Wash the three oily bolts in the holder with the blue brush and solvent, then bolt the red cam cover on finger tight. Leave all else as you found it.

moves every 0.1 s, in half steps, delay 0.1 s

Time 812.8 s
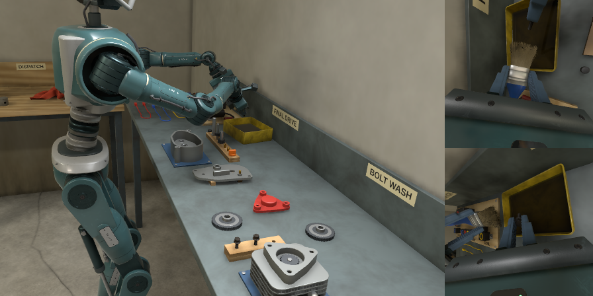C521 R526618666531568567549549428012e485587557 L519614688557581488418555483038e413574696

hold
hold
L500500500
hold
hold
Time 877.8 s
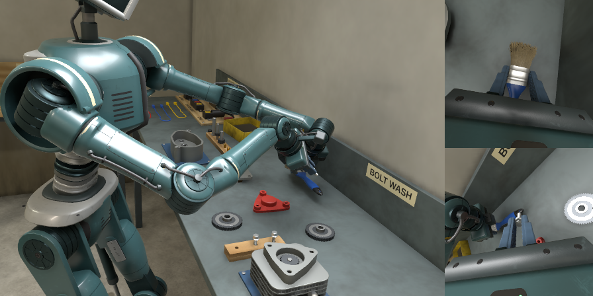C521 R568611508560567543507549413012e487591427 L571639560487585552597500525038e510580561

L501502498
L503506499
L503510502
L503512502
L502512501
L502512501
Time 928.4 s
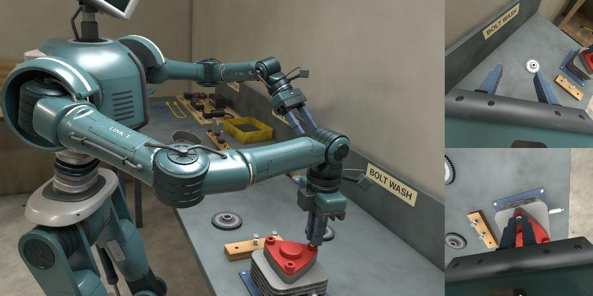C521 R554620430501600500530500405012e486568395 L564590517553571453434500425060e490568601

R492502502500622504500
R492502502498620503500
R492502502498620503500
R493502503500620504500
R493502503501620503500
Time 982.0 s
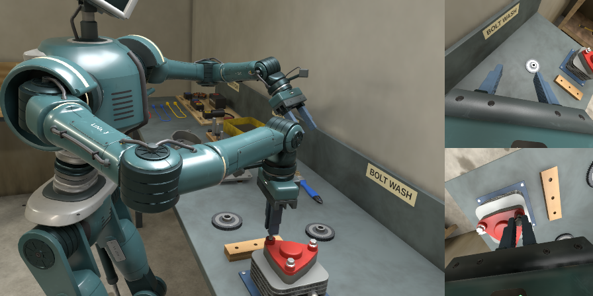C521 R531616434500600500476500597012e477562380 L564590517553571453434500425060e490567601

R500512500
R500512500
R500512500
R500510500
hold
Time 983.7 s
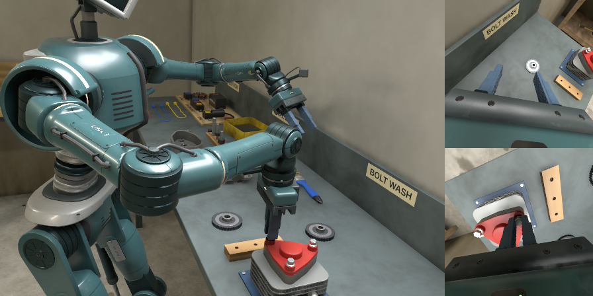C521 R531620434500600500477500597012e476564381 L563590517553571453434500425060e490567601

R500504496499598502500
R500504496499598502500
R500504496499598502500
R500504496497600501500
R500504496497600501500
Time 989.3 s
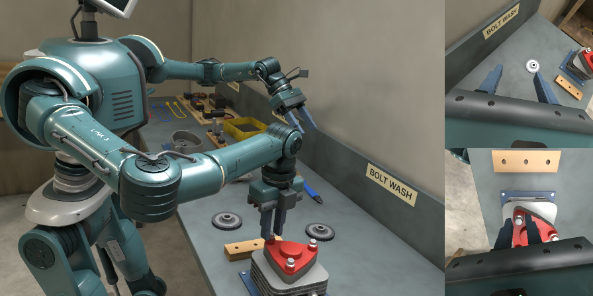C521 R532620434501600500584499555024e476567381 L564590517553571453434500425060e490567601

R500500500500380500500
R502500501501378498500
R500500500501388498500
R498500499500426500500
R500500500500470500500
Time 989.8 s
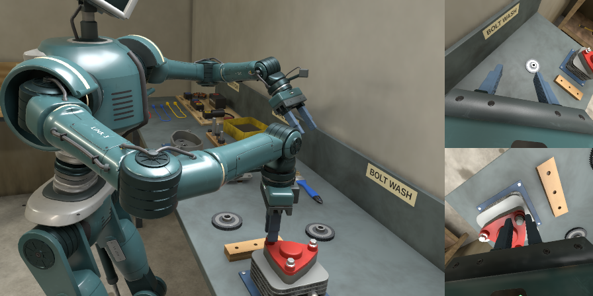C521 R531620433501600500486500599024e476565381 L564590517553571453434500425060e490567601

hold
hold
R499498502
R497496505499500502500
hold
hold
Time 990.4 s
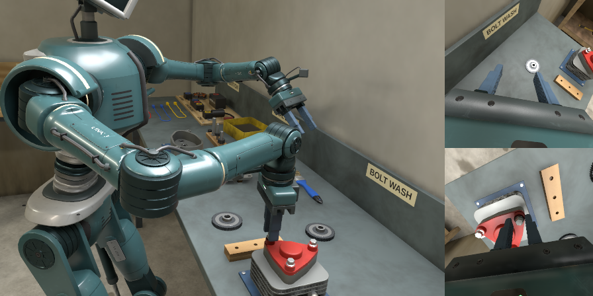C521 R531619434501600500480500598024e476565381 L564590517553571453434500425060e490567601

hold
R500500500502500501476
hold
hold
R499500502500500500500
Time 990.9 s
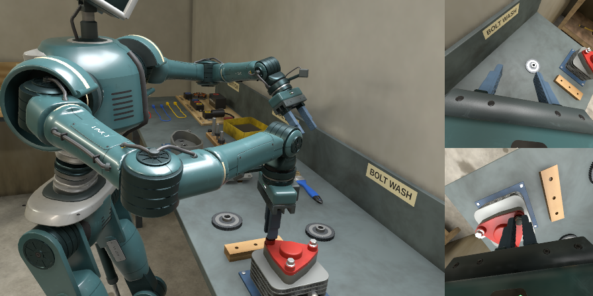C521 R531619434499600500480500598013e477565381 L564590517553571453434500425060e490567601

hold
hold
R499500502500526500500
R499502502500574500500
R499502502499608502500
R499502502499618502500
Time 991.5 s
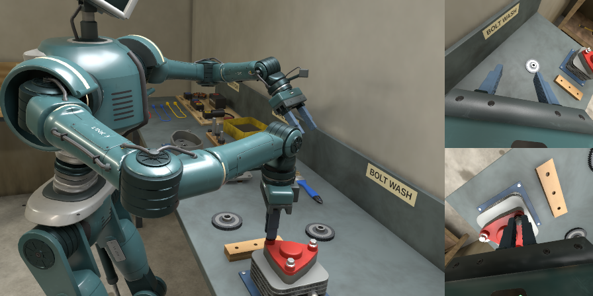C521 R531619434500600500503500600012e476565381 L564590517553571453434500425060e490567601

R499502502497620501500e500500500
R499502502497624501500
R499502502499620502500
R497502501499622502500
R498502499499622502500
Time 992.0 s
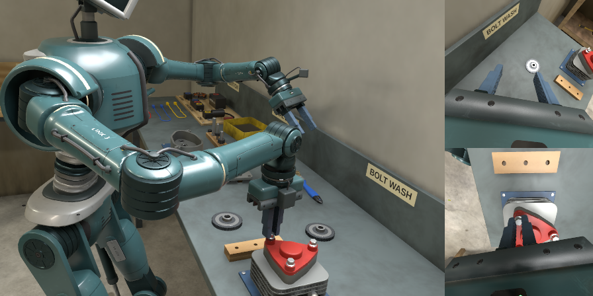C521 R531619434500600500590500544012e476566381 L564590517553571453434500425060e490567601

R497502501499622502500
R497502501498622503500
R497502501498624503500
R496502500498624503500
R496502500499622502500
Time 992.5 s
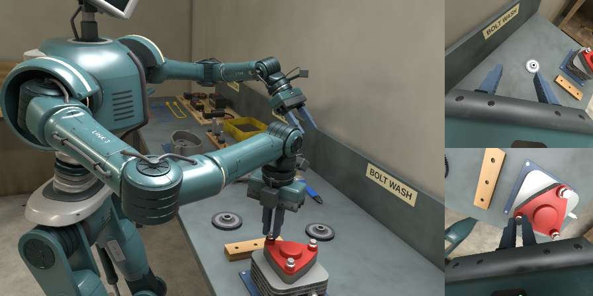C521 R532619434500600500586500449012e476568382 L564590517553571453434500425060e490567601

R496502500499622502500
R494502501498620503500
R494502501498620503500
R494502501498622503500
R494502501499622502500
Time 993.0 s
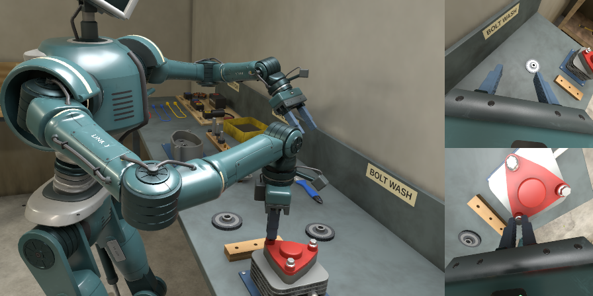C521 R532619434500600500484500401012e476571382 L564590517553571453434500425060e490567601

R494502501499622502500
R496502502498622503500
R496502502498622503500
R496502502499620502500
R496502502499620502500
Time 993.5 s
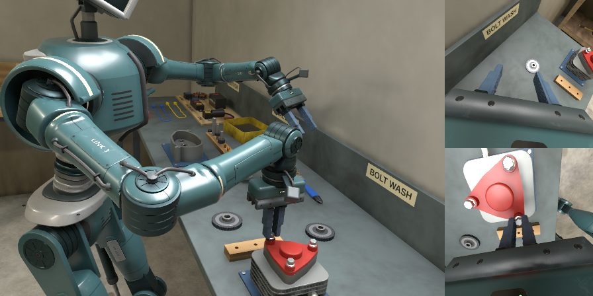C521 R532619434500600499404500470012e476574383 L564590517553571453434500425060e490567601

R496502502499594502500
R496502502501548503500
R498502503502514501500
hold
hold
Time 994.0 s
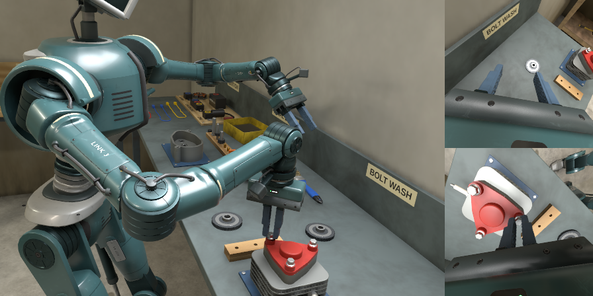C521 R531619434500600500406500534012e475576384 L564590517553571453434500425060e490567601

R500500500500500500500
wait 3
R499500502502450501512
R498502503502402501500
R499502502501380498500
R500500500501380498500
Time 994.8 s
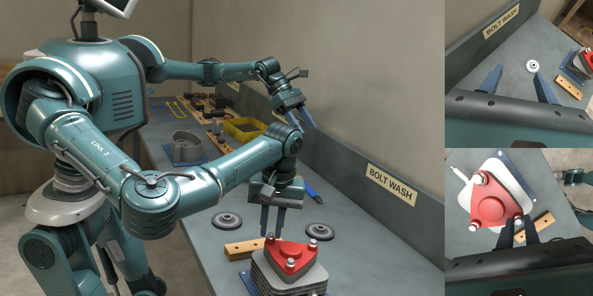C521 R531620434499600500400499502024e476575383 L564590517553571453434500425060e490567601

R498498499503378499500
R500498500503380499500
R500500500503380499500
R500500500501380498500
R501500498501378498500
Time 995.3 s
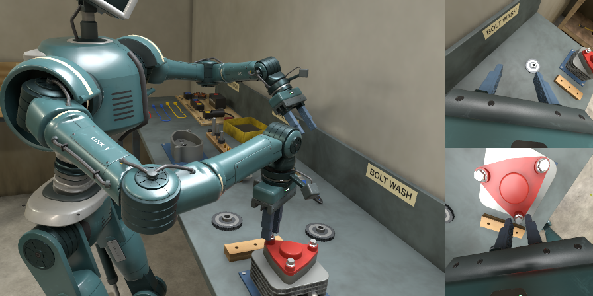C521 R531619434500600500452500412024e476572382 L564590517553571453434500425060e490567601

R500500500503378499500
R500500500503380499500
R500500500501380498500
R500500500501378498500
R500500500503378499500
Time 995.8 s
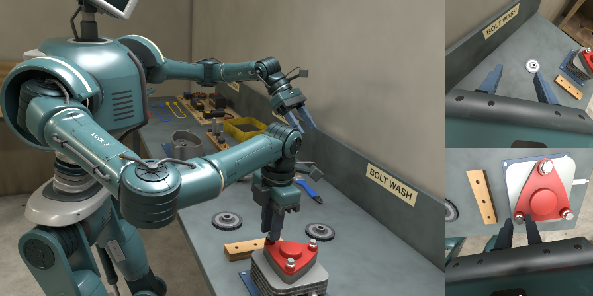C521 R531619434500600500556500417024e476569382 L564590517553571453434500425060e490567601

R502500501503380499500
R500500500501380498500
R500500500501380498500
R500498500503380499500
R500500500502380501500
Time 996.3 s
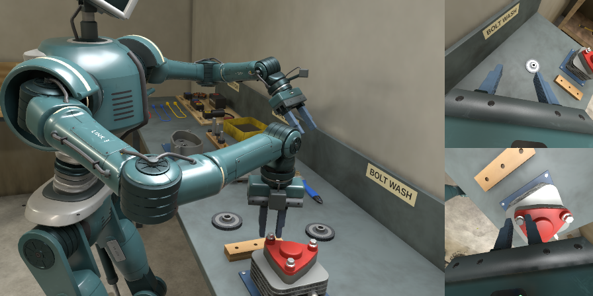C521 R531620434500600500599500511024e476567381 L564590517553571453434500425060e490567601

R500500500500380500500
R500500500501378498500
R502500501503378499500
R500500500503378499500
R500500500503386499500
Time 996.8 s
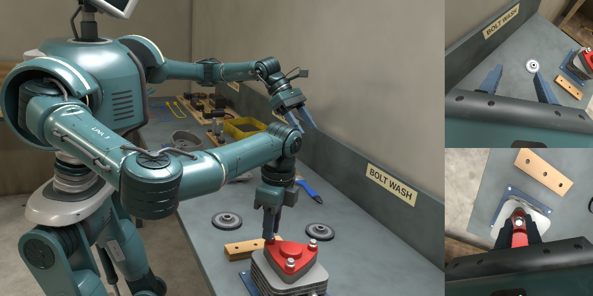C521 R531619434500600500537500593024e477565381 L564590517553571453434500425060e490567601

R500500500501428498500
R500500500500472500500
hold
hold
R500500500500500500476
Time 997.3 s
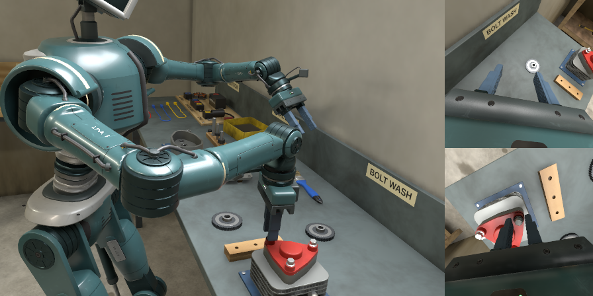C521 R531619434499600500483500598024e477565381 L564590517553571453434500425060e490567601

hold
hold
hold
R501500503500508500500
R501500503500550500500e502496501
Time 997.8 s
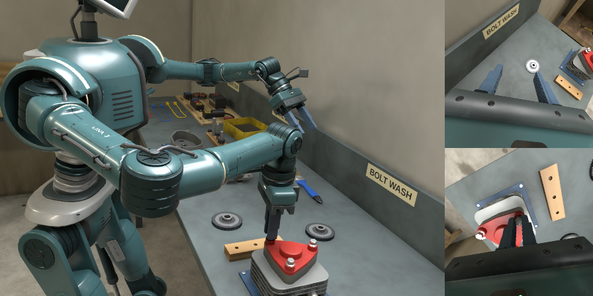C521 R531619434499600500483500598012e477565381 L564590517553571453434500425060e490567601

R499500502500594500500
R499500502497616501500
R499500502497620501500
R499500502499620502500
R500500500499620502500
